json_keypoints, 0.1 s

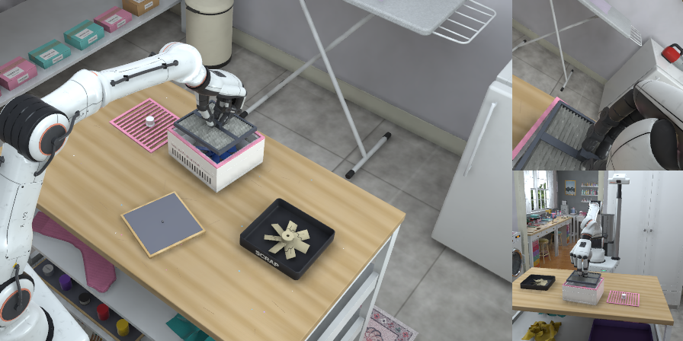R 759 141 150, 0 -1 -100, 100 4 0, 7, tips 21 51 177, 34 78 178, 9 79 178, -15 61 79, -31 60 72. Base. Camera -117 -863 1318, 50 49 -71, 73 -68 6
{"arm": {"points": [758.6, 142.2, 269.7, 745.3, 140.3, 149.7, 771.8, 141.2, 149.7], "thumb": [20.9, 50.6, 176.6], "index": [34.4, 77.6, 178.0], "middle": [9.0, 79.3, 177.8], "ring": [-14.8, 60.7, 79.5], "little": [-31.3, 59.6, 72.5]}, "base": [0.0, 0.0, 0.000]}

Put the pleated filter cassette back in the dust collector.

{"arm": {"points": [757.2, 141.6, 266.4, 747.7, 140.4, 146.3, 767.7, 141.1, 146.4], "thumb": [23.1, 70.3, 170.0], "index": [31.8, 67.1, 174.2], "middle": [7.9, 71.5, 174.2], "ring": [-14.3, 60.4, 79.5], "little": [-30.7, 59.5, 72.5]}}
